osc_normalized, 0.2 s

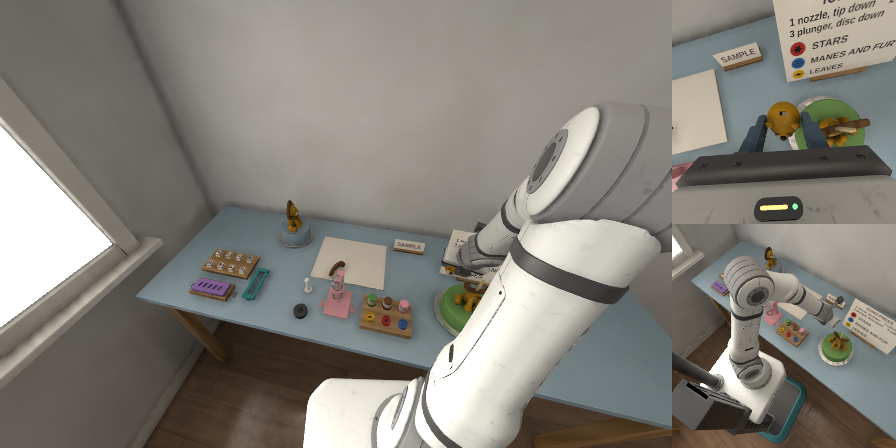R 473 -215 200, 48 -14 -87, -35 -94 -4, 46. Base. Camera 9 153 778, 75 2 -66, 3 -100 0

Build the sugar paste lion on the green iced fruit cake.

[-0.182, -0.151, 0.080, -0.014, 0.050, 0.297, 0.18, 0.000, 0.000, 0.000]
